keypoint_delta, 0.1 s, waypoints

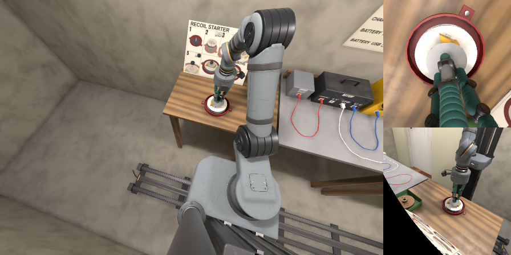R 156 677 508, 0 100 0, -80 0 60, 25. Base. Camera 1561, 0 90 43, 100 0 0

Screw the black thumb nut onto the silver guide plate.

R501504500478500515518500485
